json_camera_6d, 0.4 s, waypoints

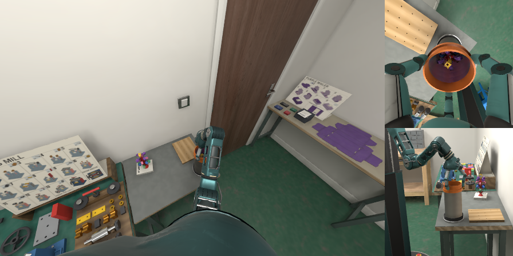R 63 139 779, 0 68 73, 51 63 -59, 96, tips 0 -55 152, 49 28 152, -50 29 152. Base. Head 20 47. Camera 880, 0 -68 -73
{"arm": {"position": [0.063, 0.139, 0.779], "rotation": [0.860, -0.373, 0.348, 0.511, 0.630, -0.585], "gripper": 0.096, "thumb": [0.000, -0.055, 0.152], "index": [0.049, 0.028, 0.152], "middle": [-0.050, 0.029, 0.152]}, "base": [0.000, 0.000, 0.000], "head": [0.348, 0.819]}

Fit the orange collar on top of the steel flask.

{"arm": {"position": [0.063, 0.140, 0.779], "rotation": [0.853, -0.386, 0.352, 0.523, 0.624, -0.581], "gripper": 0.109, "thumb": [0.000, -0.064, 0.152], "index": [0.055, 0.033, 0.152], "middle": [-0.056, 0.033, 0.152]}, "base": [0.000, 0.000, 0.000], "head": [0.350, 0.820]}
